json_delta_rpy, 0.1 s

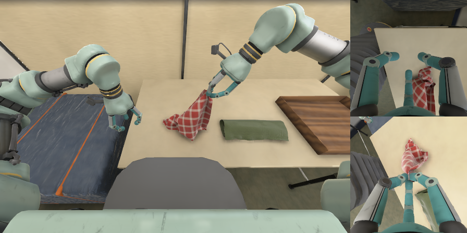R 460 -138 242, 0 49 -87, 50 -75 -43, 2, tips 0 -8 147, 8 5 147, -8 5 147. L 391 192 146, 0 0 -100, 86 50 0, 47, tips 0 31 146, 27 -16 146, -28 -16 146. Base. Head 0 50. Camera 102 0 528, 64 0 -77, 0 -100 0

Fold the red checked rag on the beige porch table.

{"right": {"position": {"x": 13.1, "y": 0.8, "z": -8.9}, "grip": 0.00}, "left": {"position": {"x": -0.4, "y": -13.4, "z": -1.4}, "rotation": {"roll": 0.0, "pitch": 0.0, "yaw": 0.7}}}
